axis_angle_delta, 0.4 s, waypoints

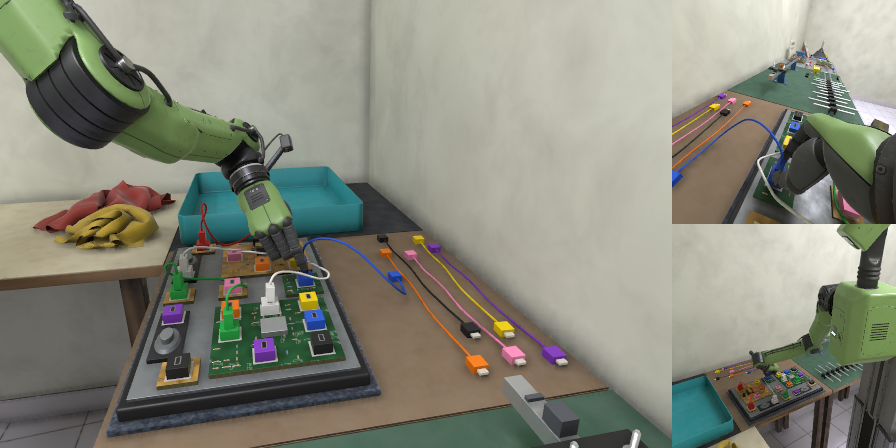R 273 -526 77, 13 -38 -91, -94 -34 0, 6, tips 16 33 124, 16 62 125, 7 45 63, -10 43 56. Base. Camera -369 -682 359, 94 14 -32, 15 -99 -1

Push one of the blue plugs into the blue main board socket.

position: -0.1 -0.1 -0.2; rotation: 0.74 0.68 0.01 0.3; gripper: 0.0; thumb: 0.0 1.8 -0.6; index: 0.3 -1.8 -0.6; middle: 0.0 0.0 0.0; ring: 0.0 -0.1 0.0
base: 0.0 0.0 0.0
